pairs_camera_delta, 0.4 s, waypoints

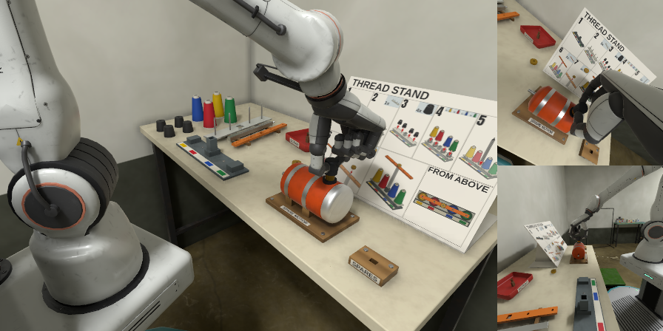R 175 12 623, 1 89 46, 77 -30 56, 9, tips 25 44 154, 26 87 157, 9 62 90, -14 58 81, -31 59 73. Base. Camera 431, -1 -89 -46

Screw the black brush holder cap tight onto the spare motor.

position x=-1 y=+0 z=-1 rotation rx=+0.2 ry=+15.0 rz=+7.3 grip=-9 thumb thumb_x=+0 thumb_y=+6 thumb_z=-2 index index_x=+1 index_y=-9 index_z=-4 middle middle_x=+0 middle_y=+2 middle_z=-2 ring ring_x=+0 ring_y=+1 ring_z=-1 little little_x=+0 little_y=+1 little_z=-1 | base forward=+0 left=+0 turn_left=+0.0
